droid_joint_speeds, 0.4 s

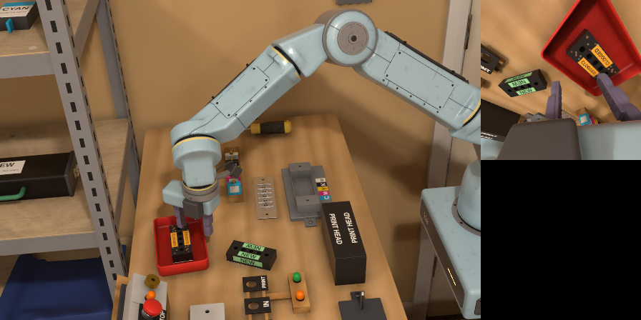R joints 8 48 28 78 -44 70 -55, 662 78 926, 0 0 -100, 86 -51 0, 51. Torso joints 495. Base. Camera 592 1047 1755, -1 -82 -57, -100 5 -7

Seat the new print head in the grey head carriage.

[-0.29, -0.24, -0.36, 0.35, 0.42, -0.29, 1.81, 0.30, 0.000, 0.000, 0.000, 0.000]
